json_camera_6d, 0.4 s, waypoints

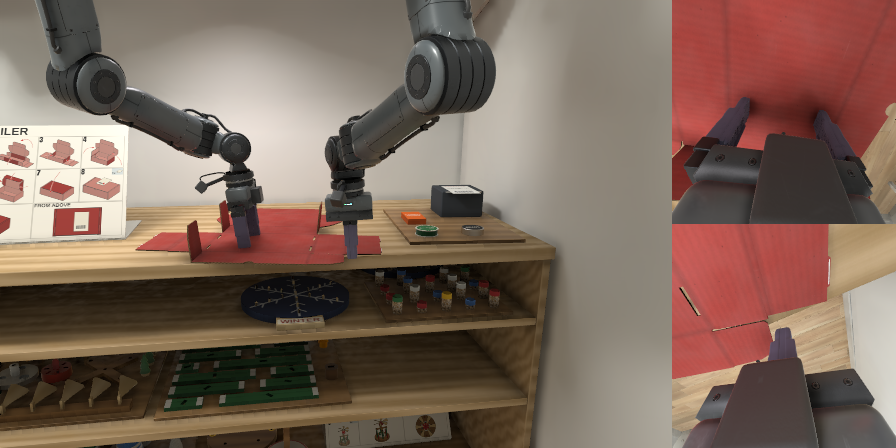R 34 58 1026, 7 97 24, 100 -6 -7, 0. L -204 29 1148, 13 96 23, -5 24 -97, 94. Base. Camera 324, 0 -97 -24
{"right": {"position": [0.034, 0.058, 1.026], "rotation": [0.054, -0.245, 0.968, 0.996, -0.056, -0.070], "gripper": 0.000}, "left": {"position": [-0.204, 0.029, 1.148], "rotation": [0.990, -0.111, -0.083, -0.054, 0.242, -0.969], "gripper": 0.094}, "base": [0.000, 0.000, 0.000]}

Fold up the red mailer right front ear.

{"right": {"position": [0.023, 0.064, 1.028], "rotation": [0.054, -0.246, 0.968, 0.996, -0.057, -0.070], "gripper": 0.000}, "left": {"position": [-0.204, 0.039, 1.148], "rotation": [0.989, -0.117, -0.093, -0.063, 0.243, -0.968], "gripper": 0.094}, "base": [0.000, 0.000, 0.000]}
